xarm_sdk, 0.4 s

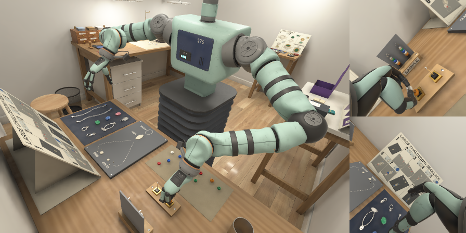R 414 -216 219, 0 0 -100, 100 0 0, 81, tips 13 -10 103, 18 89 104, 3 90 105. L 471 286 46, 0 0 -100, -100 -1 0, 4, tips 15 -26 91, 15 -48 92, 5 -38 55. Base. Camera 727 472 582, -63 -52 -57, -69 72 10
right.set_servo_cartesian([413.5, -216.4, 219.0, -179.9, 0.0, 90.0])
right.set_gripper_position(850)
right.move_thumb(12.7, -10.3, 103.3)
right.move_index(17.8, 89.0, 104.3)
right.move_middle(3.4, 89.6, 105.3)
left.set_servo_cartesian([471.3, 285.6, 45.6, 179.9, 0.2, -89.6])
left.set_gripper_position(43)
left.move_thumb(14.5, -26.3, 90.6)
left.move_index(15.4, -48.4, 92.1)
left.move_middle(5.2, -37.5, 54.7)
base.move(0.0, 0.0, 0.0)

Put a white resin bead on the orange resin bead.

right.set_servo_cartesian([413.4, -216.4, 219.0, -179.8, 0.0, 90.0])
right.move_thumb(12.6, -10.3, 103.3)
left.set_servo_cartesian([471.4, 285.9, 29.1, 180.0, 0.2, -89.6])
left.set_gripper_position(0)
left.move_thumb(14.9, -30.1, 89.2)
left.move_index(16.2, -44.7, 89.5)
left.move_middle(5.2, -37.6, 54.6)
